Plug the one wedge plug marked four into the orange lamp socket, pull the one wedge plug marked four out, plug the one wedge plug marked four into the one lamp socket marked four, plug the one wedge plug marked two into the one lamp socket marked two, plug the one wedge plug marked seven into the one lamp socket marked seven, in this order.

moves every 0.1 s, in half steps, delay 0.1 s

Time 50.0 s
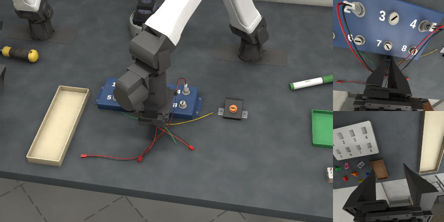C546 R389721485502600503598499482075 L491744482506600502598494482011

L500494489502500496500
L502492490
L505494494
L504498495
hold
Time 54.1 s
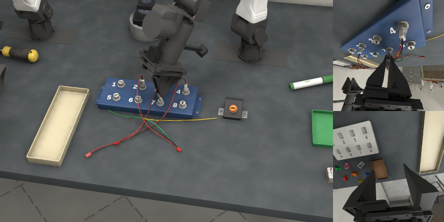C546 R389721485502600503598499482075 L490736490460584465561496421010

hold
L509512500502498495500
L515516500504498491500
L519520502502498490500
L523522502503498488500
L526526505504498486500
L532532512507498485500
L538540523512500483500
L543550537518500480500
L557562548523500473500
L573574557528500467500
L590588569531500459500
L604598580537500453500
L621604592542500445500
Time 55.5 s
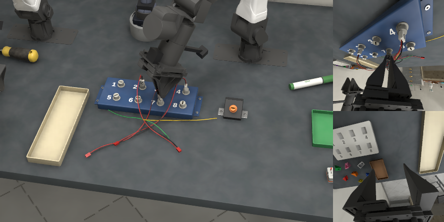C546 R389721485502600503598499482075 L490737490460585466561497421010

L637606605548500438500
L653614617553500432500
L667618626557500427500
L667614626557500427500
L664610624555500426500
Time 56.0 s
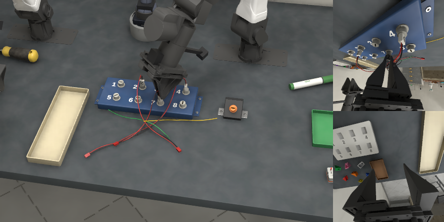C546 R389721485502600503598499482075 L491739491460585467560497420010

L644598609548500436500
L620584589540500446500
L597570572533500456500
L579564558527500464500
L554548540520500474500
L531530525514500484500
L513510510506500492500
L495488496499500502500
L478468481493500510500
L462452472487502518500
L458448470487502520500
L462452472487502518500
L477470483493502510500
L492488494498502504500
L495492498499502502500
hold
L495492496
hold
L495492496499500502516
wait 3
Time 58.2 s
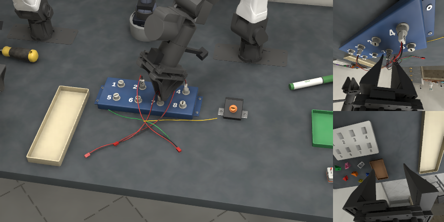C546 R389721485502600503598499482075 L490737490457583464561497421026

L498490499499500502519
L498462499
L499426497500500504500
L498392495
L498380495498500505500
